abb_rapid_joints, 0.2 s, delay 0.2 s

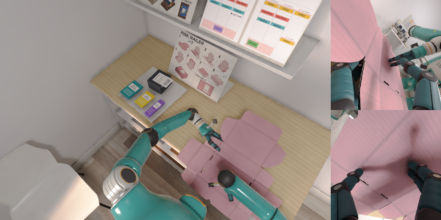R joints 66 31 -64 115 49 -102 39, 383 -39 21, 19 -5 -98, 66 75 9, 101, tips 0 -61 145, 12 57 146, -12 58 146. L joints 58 36 -42 46 139 -86 31, 516 97 69, -20 -96 -17, -70 2 71, 64, tips 0 40 146, 12 -44 147, -12 -39 147. Torso joints 460. Base. Camera 33 -82 1190, 36 42 -84, 66 -75 -9
T_ROB_R: MoveAbsJ [66.1,31.0,-64.3,114.6,49.0,-102.1,39.2], vmax, fine, tool0;
T_ROB_R: g_MoveTo 101.4;
T_ROB_R: Set_thumb [0.0,-60.7,145.4];
T_ROB_R: Set_index [11.5,57.2,145.5];
T_ROB_R: Set_middle [-11.5,58.5,146.1];
T_ROB_L: MoveAbsJ [58.5,36.4,-42.4,46.2,138.9,-85.6,30.9], vmax, fine, tool0;
T_ROB_L: g_MoveTo 64.0;
T_ROB_L: Set_thumb [0.0,39.8,145.5];
T_ROB_L: Set_index [11.5,-44.0,146.8];
T_ROB_L: Set_middle [-11.5,-38.6,146.5];
Set_torso [460.2];
Set_base [0.0,0.0,0.0];

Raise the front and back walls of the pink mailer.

T_ROB_R: MoveAbsJ [76.2,28.8,-74.4,106.8,56.0,-101.3,35.9], vmax, fine, tool0;
T_ROB_R: g_MoveTo 99.4;
T_ROB_R: Set_thumb [0.0,-60.1,145.4];
T_ROB_R: Set_index [11.5,58.1,146.4];
T_ROB_R: Set_middle [-11.5,54.9,147.1];
T_ROB_L: MoveAbsJ [58.7,36.3,-42.3,45.8,139.1,-85.7,30.7], vmax, fine, tool0;
T_ROB_L: g_MoveTo 50.1;
T_ROB_L: Set_thumb [0.0,40.8,145.5];
T_ROB_L: Set_index [11.5,-35.1,145.9];
T_ROB_L: Set_middle [-11.5,-39.0,146.5];
Set_base [-0.1,0.1,0.0];
